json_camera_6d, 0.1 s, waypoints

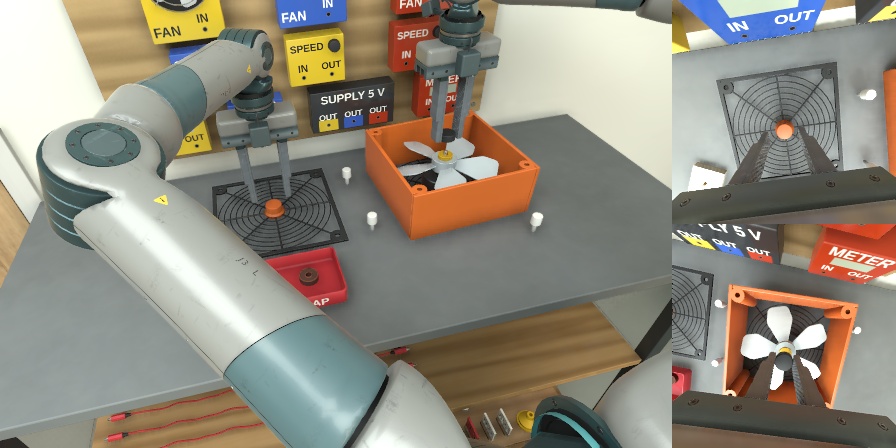R 205 -170 808, 5 75 66, 96 -22 19, 31. L -125 -61 830, 5 75 66, 97 -19 14, 53. Base. Camera 546, -5 -75 -66
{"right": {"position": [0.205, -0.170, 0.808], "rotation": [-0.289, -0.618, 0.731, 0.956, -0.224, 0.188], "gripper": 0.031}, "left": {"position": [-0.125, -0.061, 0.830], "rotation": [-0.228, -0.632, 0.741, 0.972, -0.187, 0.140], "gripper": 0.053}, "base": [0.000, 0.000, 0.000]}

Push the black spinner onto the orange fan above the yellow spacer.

{"right": {"position": [0.207, -0.169, 0.809], "rotation": [-0.294, -0.623, 0.725, 0.955, -0.227, 0.192], "gripper": 0.021}, "left": {"position": [-0.124, -0.062, 0.831], "rotation": [-0.229, -0.632, 0.740, 0.972, -0.187, 0.141], "gripper": 0.053}, "base": [0.000, 0.000, 0.000]}
